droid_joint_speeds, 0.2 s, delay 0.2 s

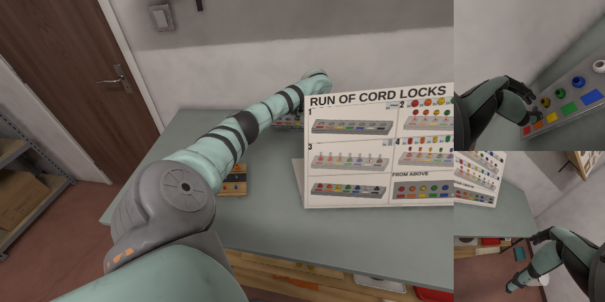R joints 107 83 -68 133 -128 100 -134, 430 -186 277, 0 0 -100, 100 0 0, 81, tips 13 -10 103, 18 89 104, 3 90 105. L joints 58 53 -25 50 50 -98 89, 612 570 52, -11 11 -99, -44 -90 -5, 24, tips 13 -19 104, 20 -56 106, 6 -56 105. Torso joints 226. Base. Head 62 39. Camera 111 76 515, 26 69 -68, 88 -46 -13

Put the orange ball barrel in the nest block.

[-0.01, 0.00, 0.00, -0.02, 0.00, -0.01, -0.01, 0.00, 0.000, 0.000, 0.000, 0.000, 0.000, 0.000, 0.000, 0.000, 0.000, -1.11, 0.72, 0.39, 1.36, 0.63, 0.20, -0.06, 0.73, 0.000, 0.000, 0.000, 0.000, 0.000, 0.000, 0.000, 0.000, 0.000, -0.002, 0.000, 0.000, 0.00, 0.00, 0.00]
